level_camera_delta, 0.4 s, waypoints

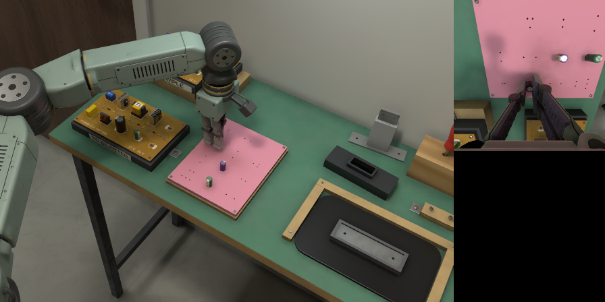R 8 825 771, 0 100 0, -54 0 -84, 10. Camera 1728, 3 75 66, 100 -4 0

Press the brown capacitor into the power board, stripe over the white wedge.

R500495500500500500490
